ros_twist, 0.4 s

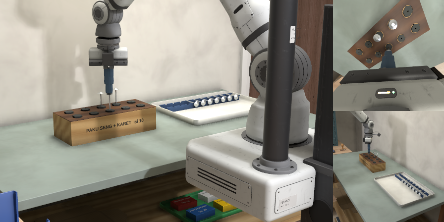R 589 148 143, 1 0 -100, -53 -85 -1, 0. Base. Camera -813 948 506, 78 -56 -26, -58 -81 0

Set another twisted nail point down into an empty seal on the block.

twist: {linear: {x: -0.001, y: -0.001, z: -0.005}, angular: {x: 0.00, y: 0.00, z: 0.00}}
gripper: {position: 0.000}
cmd_vel: {linear: {x: 0.000, y: 0.000}, angular: {z: 0.000}}
